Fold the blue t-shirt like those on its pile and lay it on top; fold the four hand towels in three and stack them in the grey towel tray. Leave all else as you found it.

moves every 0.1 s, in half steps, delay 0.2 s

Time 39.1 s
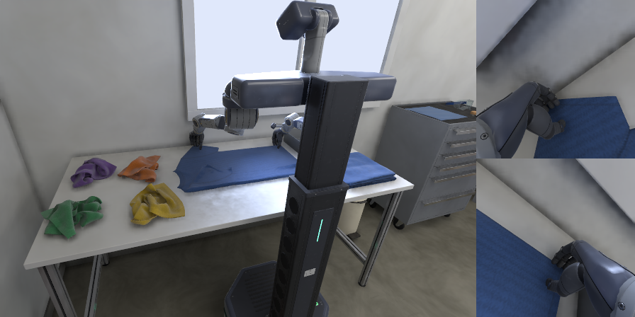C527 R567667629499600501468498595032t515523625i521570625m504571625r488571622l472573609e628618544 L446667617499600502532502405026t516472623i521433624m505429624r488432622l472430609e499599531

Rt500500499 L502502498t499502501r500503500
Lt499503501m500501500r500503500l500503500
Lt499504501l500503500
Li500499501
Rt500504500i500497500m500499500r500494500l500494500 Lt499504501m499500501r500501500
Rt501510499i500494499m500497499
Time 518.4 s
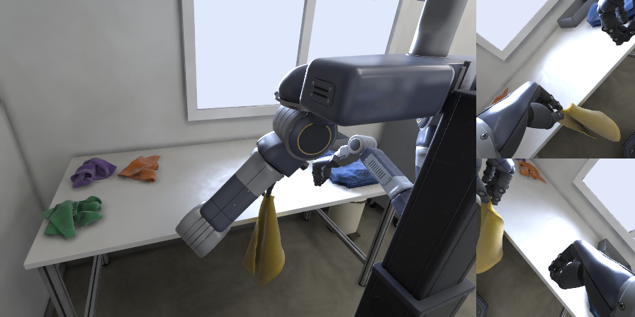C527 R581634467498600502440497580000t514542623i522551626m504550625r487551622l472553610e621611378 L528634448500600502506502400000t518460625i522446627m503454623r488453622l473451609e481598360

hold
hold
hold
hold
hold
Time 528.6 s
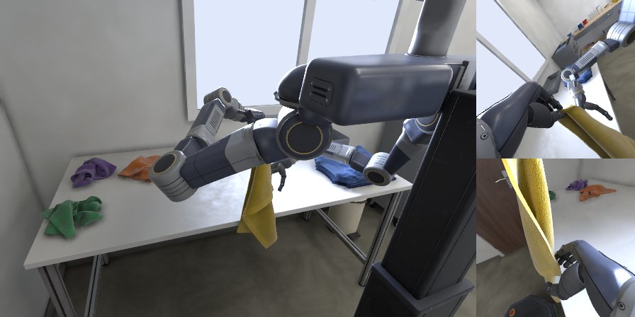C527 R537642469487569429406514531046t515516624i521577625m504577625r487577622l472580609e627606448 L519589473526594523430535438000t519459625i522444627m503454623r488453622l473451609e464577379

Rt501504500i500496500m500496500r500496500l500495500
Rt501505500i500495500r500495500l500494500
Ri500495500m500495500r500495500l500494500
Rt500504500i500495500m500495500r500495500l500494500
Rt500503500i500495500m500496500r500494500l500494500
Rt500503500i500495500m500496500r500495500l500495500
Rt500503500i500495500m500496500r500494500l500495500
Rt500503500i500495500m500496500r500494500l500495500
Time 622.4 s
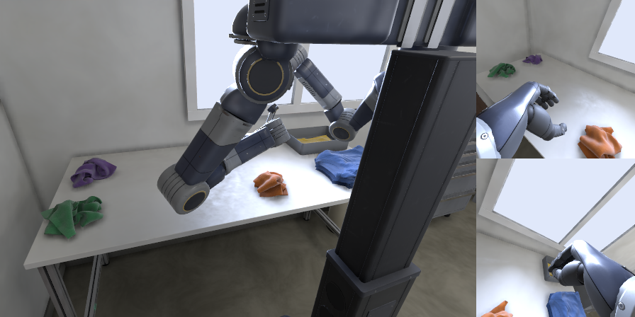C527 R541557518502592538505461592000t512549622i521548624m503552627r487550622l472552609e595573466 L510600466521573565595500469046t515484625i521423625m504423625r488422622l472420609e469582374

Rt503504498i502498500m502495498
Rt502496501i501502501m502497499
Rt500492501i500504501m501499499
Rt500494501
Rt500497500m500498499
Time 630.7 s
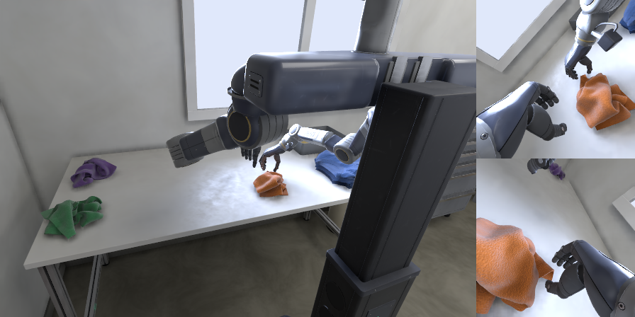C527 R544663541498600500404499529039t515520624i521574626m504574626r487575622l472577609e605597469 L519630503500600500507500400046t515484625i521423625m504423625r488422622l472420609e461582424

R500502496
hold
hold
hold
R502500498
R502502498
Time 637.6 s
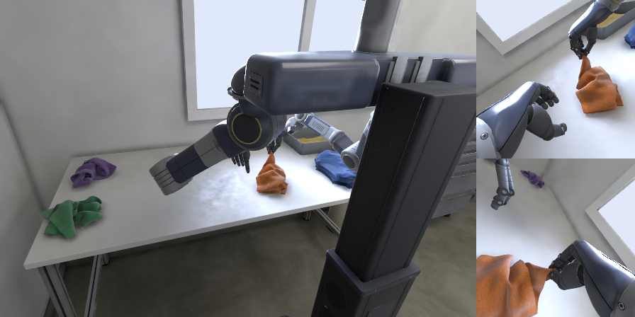C527 R543632539490599505411489544000t516539624i521552626m504549626r487547621l472549610e612602463 L511633493525597505517500401046t515484625i521423625m504423625r488422622l472420609e454591401

R502446488504510506500e506502498 L492504484502496492500
R500446486504510506500e504502498 L492506484502498492500
R500446486504510506500 L492504486502498490500
R500446484504510506500 L492504486502496490500
R502446484504510506500 L492506486502496490500
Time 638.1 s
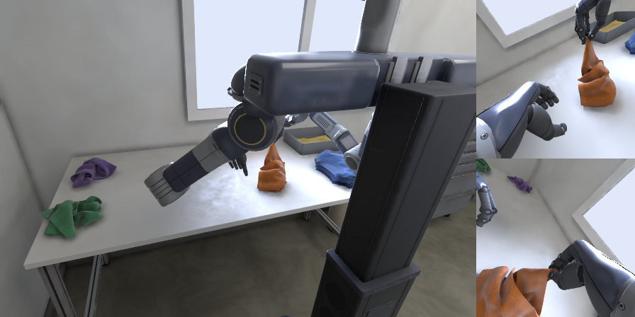C527 R543617536486598510416482552000t515539624i521552626m504549626r487547621l472549610e614602462 L508634490534594507520501402046t515484625i521423625m504423625r488422622l472420609e454594392

R502446482504510506500 L492506486502496490500
R500446482504508506500 L492506486502498490500
R500448480504508506500 L494506486502498490500
R500448480502510506500 L494506486502496492500
R502448480502510506500 L496506486502496492500
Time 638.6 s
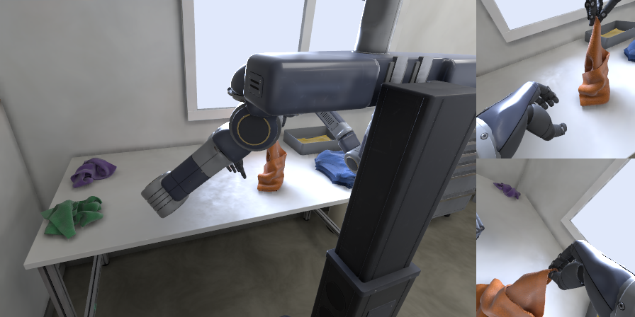C527 R543603532481597516422476558000t515540624i521552626m504549626r487547621l472549610e614603461 L506636487542590510523500403046t515484625i521423625m504423625r488422622l472420609e455595384

R502450480504510506500 L496506488502496492500
R502456480504508506500 L498504490502498492500
R500464482504506504500 L498504492502498492500
R500474488502504502500 L498504494
R500486494500502502500 L500502496500500498500
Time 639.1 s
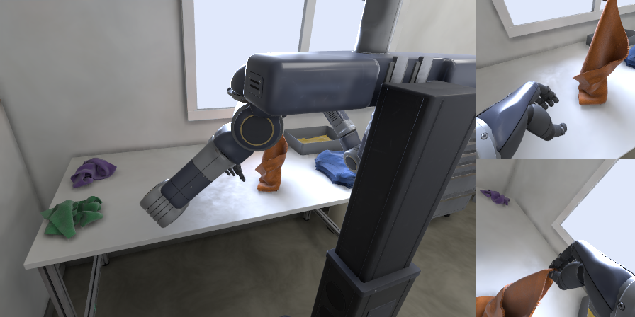C527 R543590527477595521429469564000t515540624i521552626m504549626r487547621l472549610e613602462 L506637484549586513526500403046t515484625i521423625m504423625r488422622l472420609e456597378

R502494498
hold
hold
hold
hold
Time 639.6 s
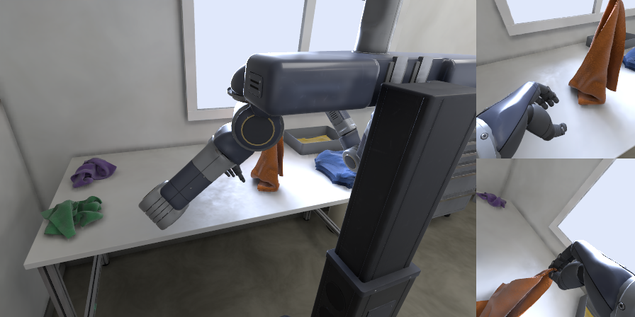C527 R543587527477595521431469565000t515540624i521552626m504549626r487547621l472549610e613602462 L505638484551585514526500403046t515484625i521423625m504423625r488422622l472420609e456597378

hold
L502496498
hold
hold
hold
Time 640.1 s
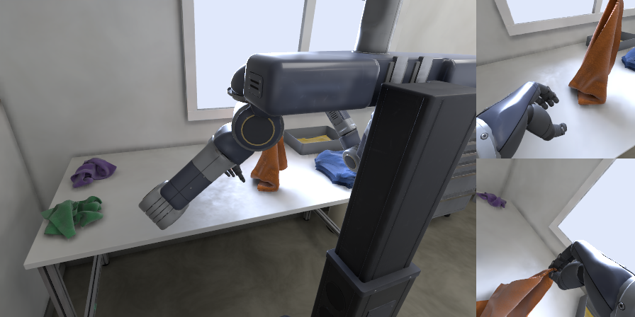C527 R543587527477595521431469565000t515540624i521552626m504549626r487547621l472549610e613602462 L505637484551585514526500403046t515484625i521423625m504423625r488422622l472420609e456597378

hold
hold
hold
hold
hold
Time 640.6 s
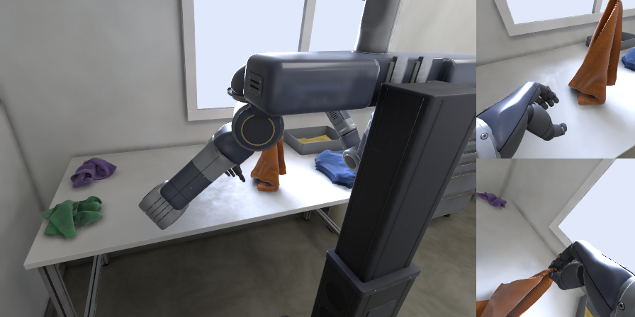C527 R543587527477595521431469565000t515540624i521552626m504549626r487547621l472549610e613602462 L505637484550585514526500403046t515484625i521423625m504423625r488422622l472420609e456597378

R502490498e504488502 L502490500e500488504
R502474498e504474502 L502474500e500474504
R502458498e500462502 L500460498e498462502
R500448496e498454506 L500450496e498456502
R500446496e500452506 L500448498e498456504
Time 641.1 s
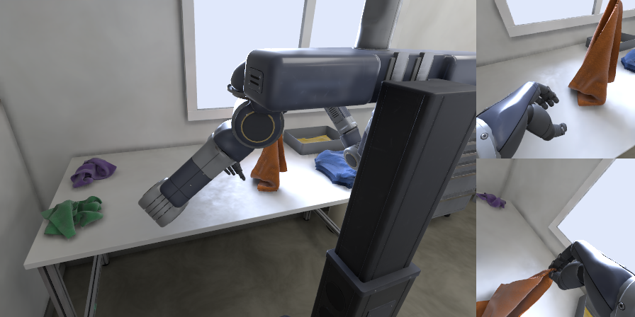C527 R543583527477595521431469565000t515540624i521552626m504549626r487547621l472549610e614597463 L505634484551585514526500403046t515484625i521423625m504423625r488422622l472420609e456592378

R500452496e500454504 L502452498e498456504
R502460498e500460500 L502458498e500458504
R502460498e500460500 L502462498e500460502
R502460498e500460500 L502460498e500460502
R502458498e500458500 L502458498e500458502
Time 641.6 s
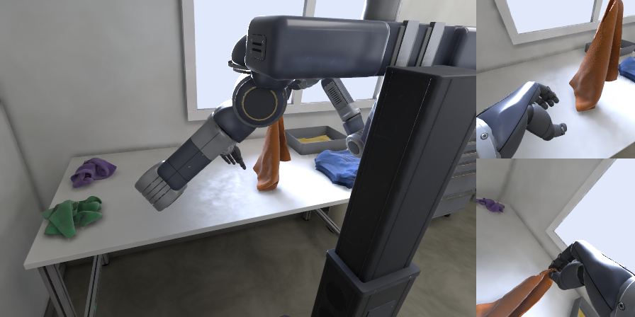C527 R543571526477595521431469565000t515540624i521552626m504549626r487547621l472549610e614585464 L505621484550585514526500403046t515484625i521423625m504423625r488422622l472420609e455580378

R502464498e500462496 L502464498e500458502
R502478498e500472492 L502478498e502468500
Le502488500
R500498498 L500500498
R500498498
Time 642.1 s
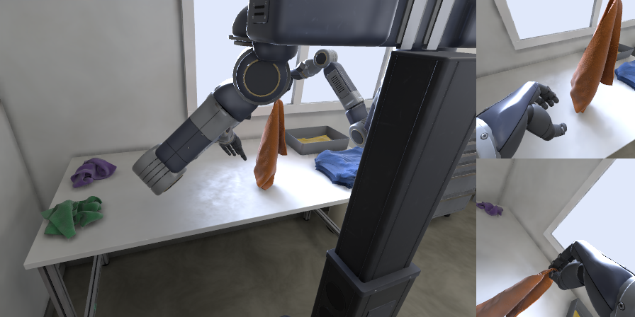C527 R543562526477595521431469565000t515540624i521552626m504549626r487547621l472549610e614577462 L506612484550585514526500403046t515484625i521423625m504423625r488422622l472420609e456571378

hold
hold
hold
hold
hold
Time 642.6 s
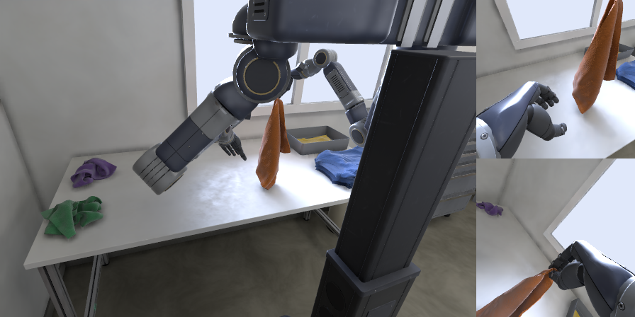C527 R543562527477595521431469565000t515540624i521552626m504549626r487547621l472549610e614577462 L505613484550585514526500403046t515484625i521423625m504423625r488422622l472420609e456572378

hold
hold
hold
hold
hold
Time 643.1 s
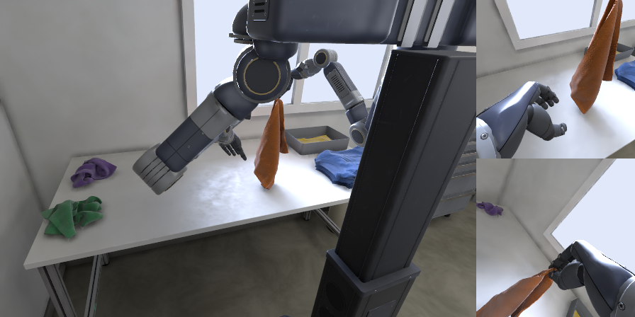C527 R543562527477595521431469565000t515540624i521552626m504549626r487547621l472549610e614577462 L505613484550585514526500403046t515484625i521423625m504423625r488422622l472420609e456572378

hold
hold
hold
hold
hold
hold
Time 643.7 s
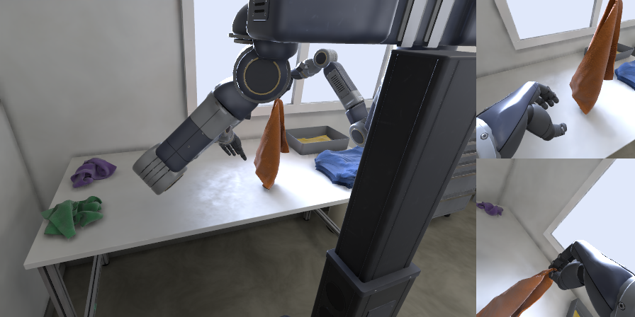C527 R543562527477595521431469565000t515540624i521552626m504549626r487547621l472549610e614577463 L505613484550585514526500403046t515484625i521423625m504423625r488422622l472420609e456572378

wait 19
R504496494500496500500 L498500500500502500500
R504496490502492502500 L494504502500504498500
R506494488502488502500 L490508502500508496500
R508492484500486502500 L486508504500512496500
R510490482500484502500 L486510506500512496500
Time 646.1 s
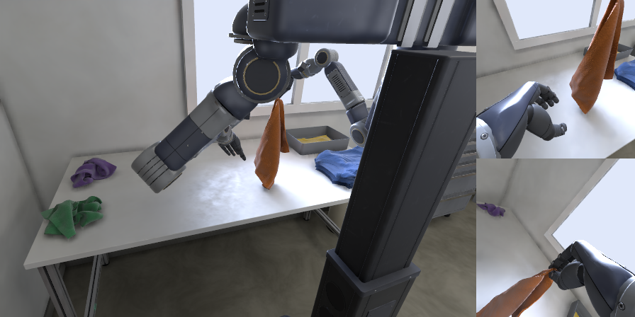C527 R543562525475595521428468562000t515540624i521552626m504549626r487547621l472549610e614577462 L505613484552585512524500403046t515484625i521423625m504423625r488422622l472420609e453569379

R510492480502480502500 L486510508502512496500e474468524
R510492480502480502500 L486510510502512496500
R512492480500482502500 L486510510500512496500
R510492480500480502500 L488510510500512496500
R510492480502480502500t506540476 L490510510502514496500e498494522
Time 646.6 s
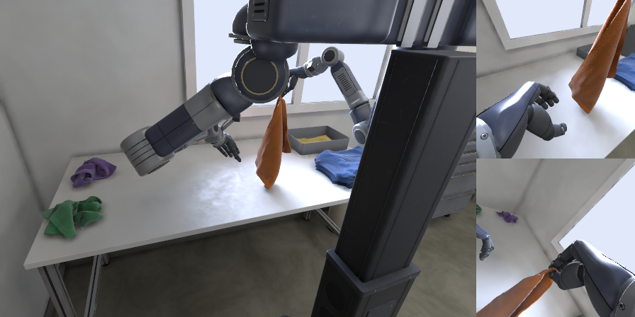C527 R545560521471594517419466548000t515540624i521552626m504548625r487547621l472549610e617577461 L500616487556583506512499401046t515484625i521423625m504423625r488422622l472420609e447562385

R510494480502480502500 L490510512502514496500
R510494478500480502500 L492508512500512496500
R510494478500482502500 L494508512500512496500
R512494480500482502500 L494510514502514496500
R512494480500480502500 L496510514500514496500
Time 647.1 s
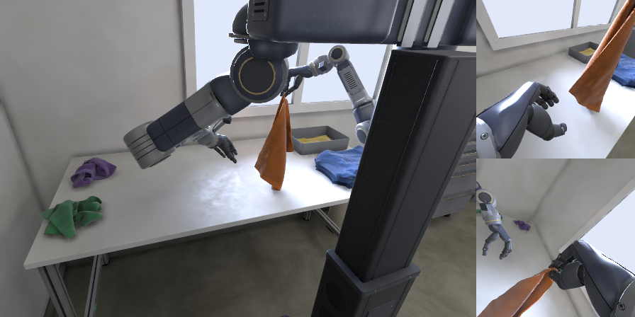C527 R547558515466593512412464532000t515540623i521552626m504548625r487547621l472549610e619577461 L497619490560580499500499400046t515484625i521423625m504423625r488422622l472420609e449563390

R510494480500480502500 L498510514500514498500
R510496480500480502500 L498508514500514498500
R510496480500480502500 L498508516500512496500
R512496478500480500500 L498508516500512498500
R512496478500480500500 L502510516500514498500
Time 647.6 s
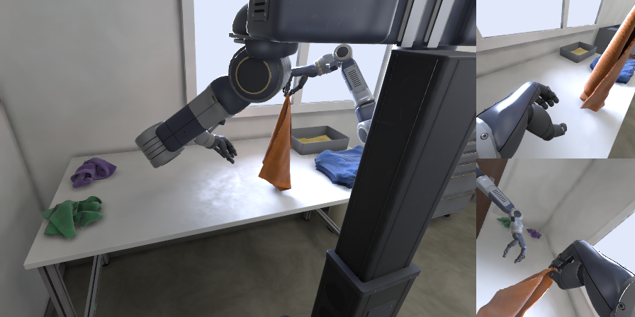C527 R550557510463593506409462515000t515541623i521552626m505548625r487547621l472549610e620576462 L496622494562578491486500401046t515484625i521423625m504423625r488422622l472420609e453565399

R512496480500482502500 L502508518500514498500
R512496480500482502500 L502508518500514496500
R512496480500482502500 L502508516500512496500
R510496482500482502500 L504506514500510498500
R508498484500486500500 L504504512500510500500
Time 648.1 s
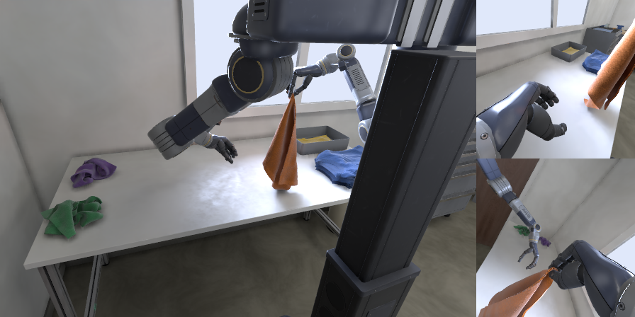C527 R552557505461592500408461498000t515541623i521552626m504548625r487547621l472549610e621575463 L496625499563576482473500404046t515484625i521423625m504423625r488422622l472420609e458565411

R506498486500490500500 L504502508500508500500
L504500504
hold
hold
hold
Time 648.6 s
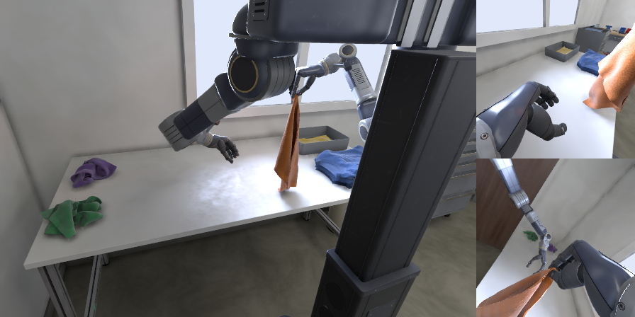C527 R554556502461592496409461490000t515541623i521552626m504548625r487547621l472549610e621575463 L497626502562575478467500406046t515484625i521423625m504423625r488422622l472420609e461563416

hold
hold
hold
hold
L500498496
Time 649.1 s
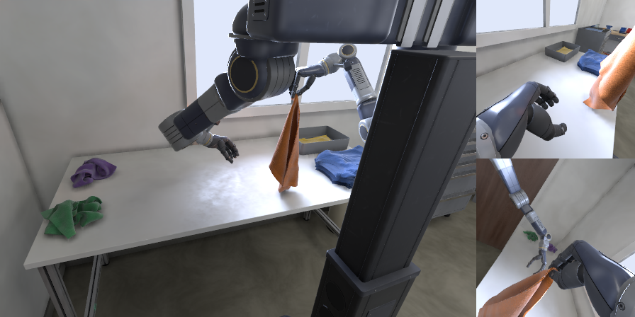C527 R554556502461592496409461490000t515541623i521552626m504548625r487547621l472549610e621575463 L497626502562575478467500406046t515484625i521423625m504423625r488422622l472420609e460563416

hold
hold
hold
hold
hold
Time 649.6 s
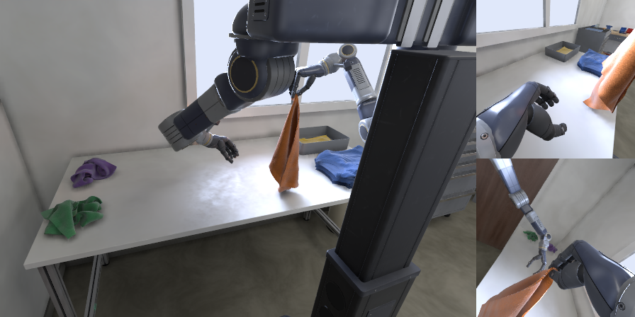C527 R554556502461592496409461490000t515541623i521552626m504548625r487547621l472549610e621575463 L497626502562575478467500406046t515484625i521423625m504423625r488422622l472420609e460563416

hold
hold
hold
hold
hold
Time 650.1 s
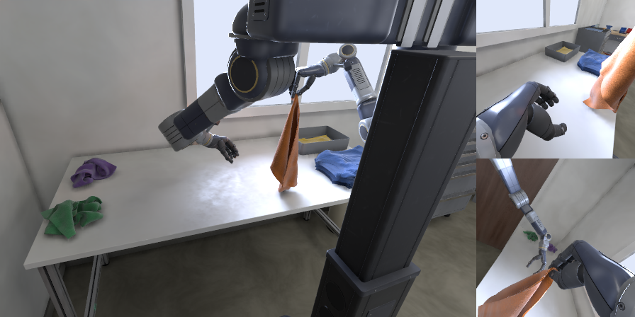C527 R554556502461592496409461490000t515541623i521552626m504548625r487547621l472549610e621575463 L497626502562575478467500406046t515484625i521423625m504423625r488422622l472420609e460563416

hold
hold
hold
hold
hold
hold
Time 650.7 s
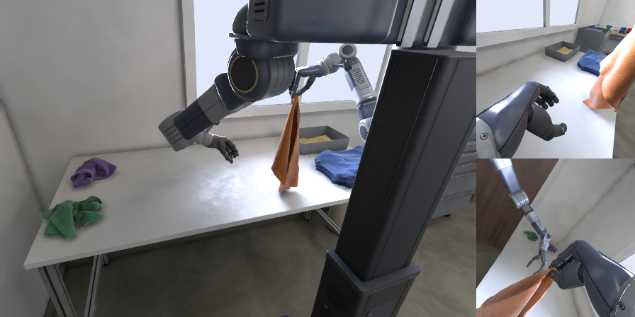C527 R554556502461592496409461490000t515541623i521552626m504548625r487547621l472549610e621575463 L497626502562575478467500406046t515484625i521423625m504423625r488422622l472420609e460563416

hold
hold
hold
hold
hold
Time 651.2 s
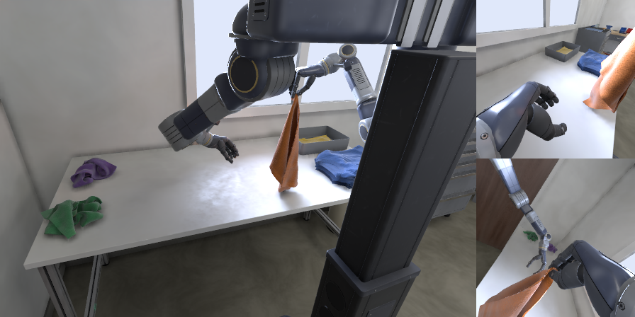C527 R554556502461592496409461490000t515541623i521552626m504548625r487547621l472549610e621575463 L497626502562575478467500406046t515484625i521423625m504423625r488422622l472420609e460563416

hold
hold
hold
hold
hold
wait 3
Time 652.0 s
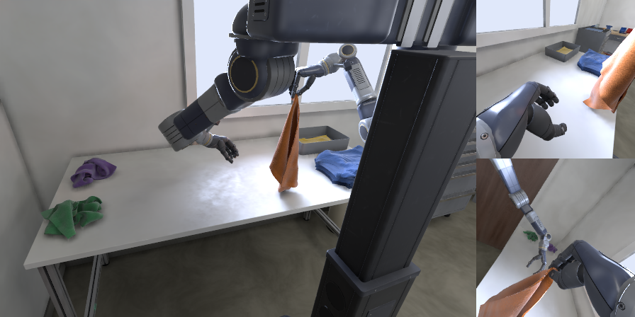C527 R554556502461592496409461490000t515541623i521552626m504548625r487547621l472549610e621575463 L497626502562575478467500406046t515484625i521423625m504423625r488422622l472420609e460563416

hold
hold
hold
hold
hold
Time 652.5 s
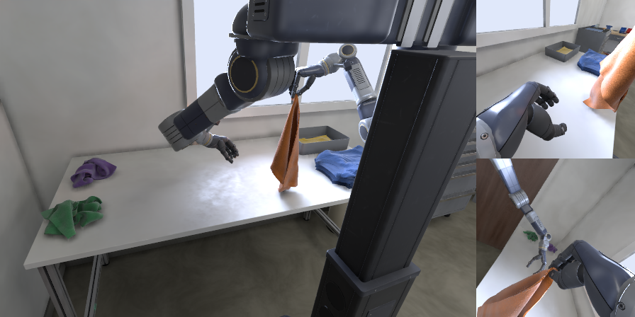C527 R554556502461592496409461490000t515541623i521552626m504548625r487547621l472549610e621575463 L497626502562575478467500406046t515484625i521423625m504423625r488422622l472420609e460563416

hold
L502500496500500498500t500497500i500501500m500501500r500501500l500501500
L504502490500496496500t500493500i500505500m500505500r500505500l500505500
L506506484500492494500
L508510474498488492500t500494500i500505500m500505500r500505500l501505500e493516468
L511512468498486488500i500505500m500505500r500505500l501505500
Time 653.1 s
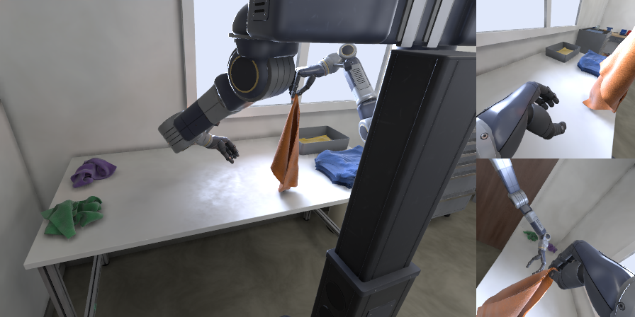C527 R554556502461592496409461490000t515541623i521552626m504548625r487547621l472549610e621575463 L498627501565574480470501405037t515478625i521427625m504426625r488426622l472424609e460565414

L513514464498484486500t500495499i500502500m500501500l500504500
L515516464498482486500t501483496i500508499m500504499
L517518464498482484500t500501500i500501500m500502500
L519518464498482484500t500505501
L521518464498482486500
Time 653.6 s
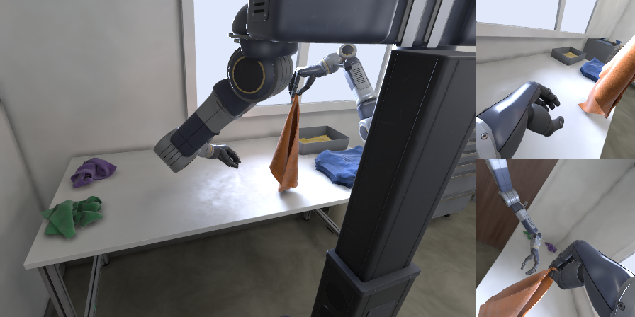C527 R554556502461592496409461490000t515541623i521552626m504548625r487547621l472549610e621575463 L502631492576564490486501401018t515466623i521434625m504432625r488431622l472429609e461574399

L521518464498482486500e523528448
L521518464498482484500e527526450
L521518464500482484500t500501500e537528449
L527520462502482484500
L531522461502482486500
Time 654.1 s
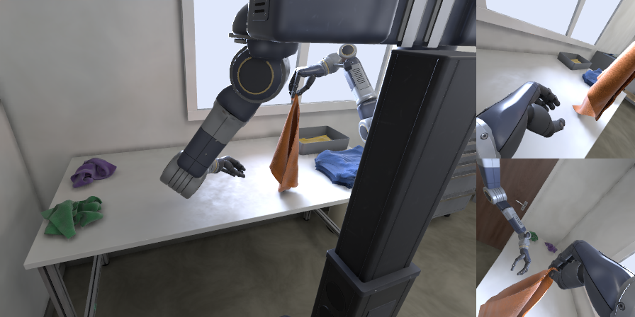C527 R554556502461592496409461490000t515541623i521552626m504548625r487547621l472549610e621575463 L508636483585552503504501400028t515474624i521432625m504432625r488431622l472429609e470582384

L537522461502484486500
L541522463502484484500
L543522467502484484500e571520467
L544522473502484484500e564514473
L544518481504482484500e546508479
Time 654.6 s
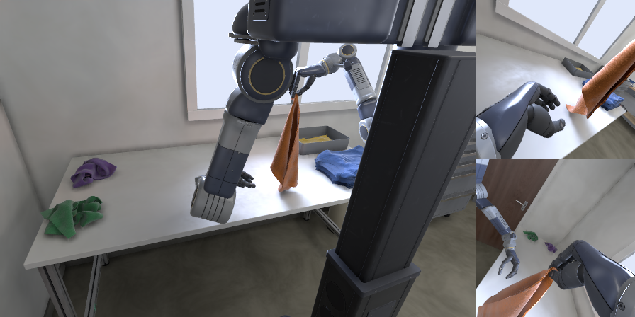C527 R554556502461592496409461490000t515541623i521552626m504548625r487547621l472549610e621575463 L519642475590539519520501402028t515475624i521432625m504432625r488431622l472429609e489590371

L542516487504484486500e524502486
L540514493502488490500e510500496
L544512501500492494500e506502504
L544510505500496496500e508502510
L544508507502496498500e508504512
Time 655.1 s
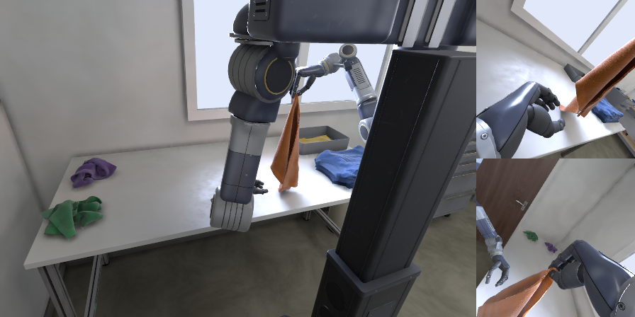C527 R554556502461592496409461490000t515541623i521552626m504548625r487547621l472549610e621575463 L530646473590528532534500406028t515475624i521432625m504432625r488431622l472429609e496591368

L534506505500496498500
L526502504500498498500
L514500502
hold
hold
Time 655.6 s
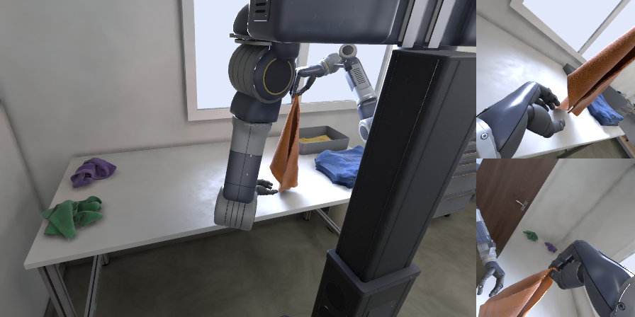C527 R554556502461592496409461490000t515541623i521552626m504548625r487547621l472549610e621575463 L539647476590526534536500407028t515475624i521432625m504432625r488431622l472429609e499592370

hold
hold
hold
L498498496
hold
hold
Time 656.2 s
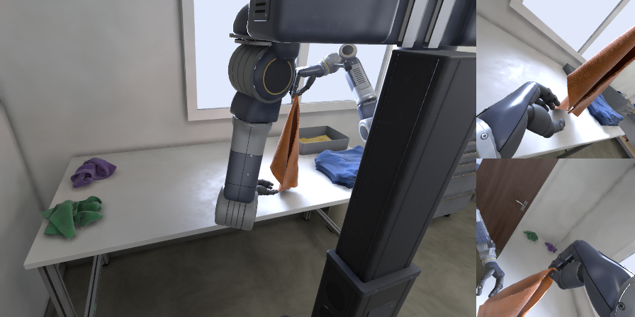C527 R554556502461592496409461490000t515541623i521552626m504548625r487547621l472549610e621575463 L539647476590526534536500407028t515475624i521432625m504432625r488431622l472429609e499592370

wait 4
L502494494
L504488490500500502500e472494490
L506484486e464490487
L512480484500500502500e468490485
L516478486e474492484
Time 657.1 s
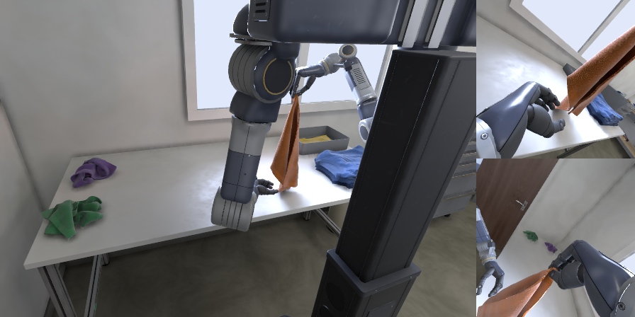C527 R554556502461592496409461490000t515541623i521552626m504548625r487547621l472549610e621575463 L539646474590527534536500407028t515475624i521432625m504432625r488431622l472429609e494591368

L518478488500500502500e478492488
L518480492498500504500e484494492
L520480496e490496496
L522482502e498500502
L526484506e504502506
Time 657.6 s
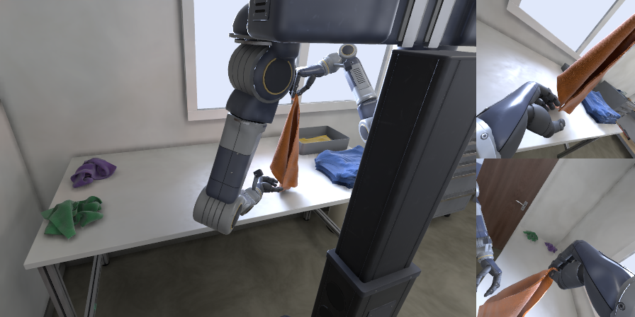C527 R554556502461592496409461490000t515541623i521552626m504548625r487547621l472549610e621575463 L543641472589530534536500407028t515475624i521432625m504432625r488431622l472429609e488589365

L520488506
L508494508
L498496514
L494498520
L492500520
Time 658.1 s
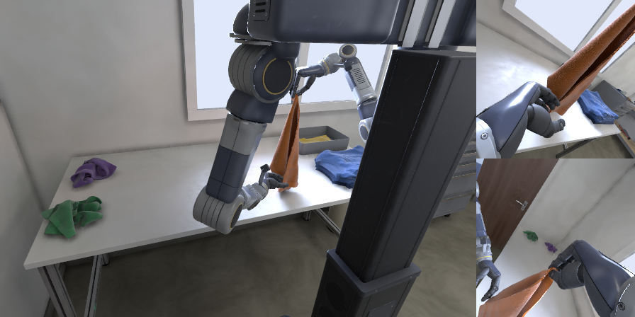C527 R554556502461592496409461490000t515541623i521552626m504548625r487547621l472549610e621575463 L548638474589530534536500407028t515475624i521432625m504432625r488431622l472429609e489589367

L494500516
L496498508
hold
hold
hold
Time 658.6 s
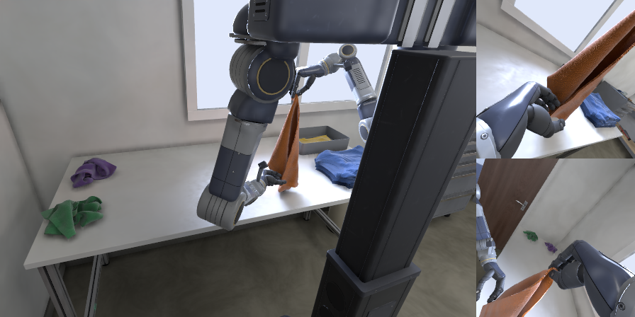C527 R554556502461592496409461490000t515541623i521552626m504548625r487547621l472549610e621575463 L546638479589530534536500407028t515475624i521432625m504432625r488431622l472429609e490590370

hold
hold
hold
hold
hold
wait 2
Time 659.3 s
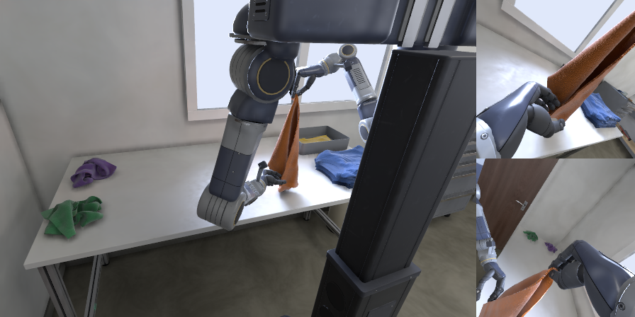C527 R554556502461592496409461490000t515541623i521552626m504548625r487547621l472549610e621575463 L546638479589530534536500407028t515475624i521432625m504432625r488431622l472429609e490590370

hold
L500502500
L498504502
L498506506
L498508508e522506508
L498510508502500500500
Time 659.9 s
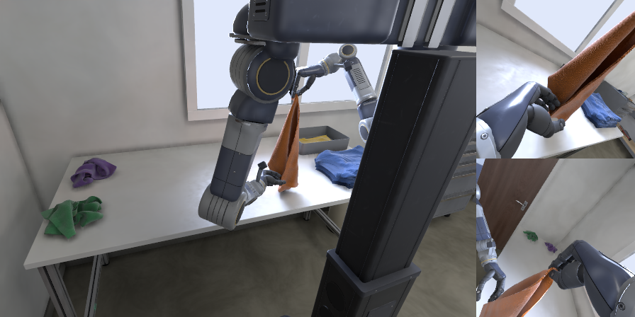C527 R554556502461592496409461490000t515541623i521552626m504548625r487547621l472549610e621575463 L546639480589530534536500407028t515475624i521432625m504432625r488431622l472429609e492591371

L496508506
L498508504
L498504504
L498502500
hold
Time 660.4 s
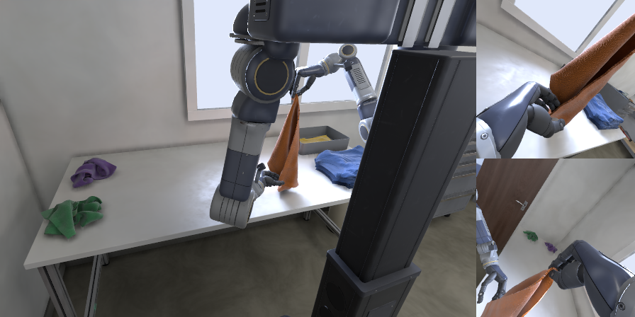C527 R554556502461592496409461490000t515541623i521552626m504548625r487547621l472549610e621575463 L545641482589529534536501407028t515475624i521432625m504432625r488431622l472429609e497592373

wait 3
L504498500
L506500504
L510500510
L512502512
L514500512
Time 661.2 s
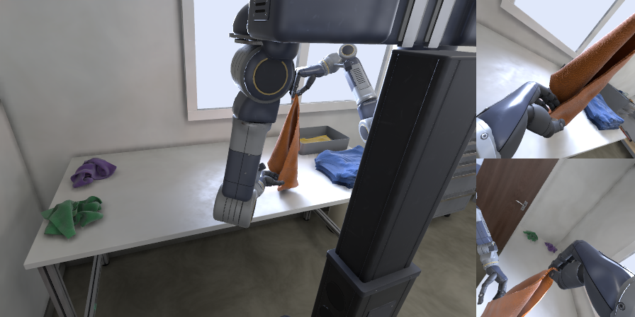C527 R554556502461592496409461490000t515541623i521552626m504548625r487547621l472549610e621575463 L546641483589530534536501407028t515475624i521432625m504432625r488431622l472429609e501592374

L512504510
L510504506498500500500
L508502504
L504500502
hold
